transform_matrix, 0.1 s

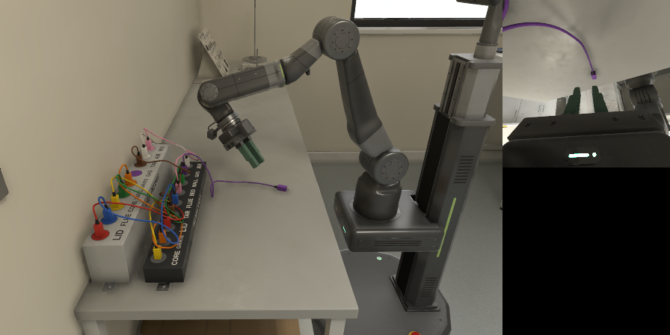R 467 100 87, -58 34 -74, -50 -87 -1, 22. Base. Camera 494 1053 567, -1 -89 -46, -100 1 0
matrix: 0.647 -0.498 -0.577 0.467 -0.366 -0.867 0.338 0.100 -0.669 -0.008 -0.743 0.087; gripper: 0.022
base: 0.000 0.000 0.000

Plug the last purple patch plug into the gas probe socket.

matrix: 0.607 -0.506 -0.613 0.453 -0.365 -0.863 0.350 0.084 -0.706 0.011 -0.708 0.066
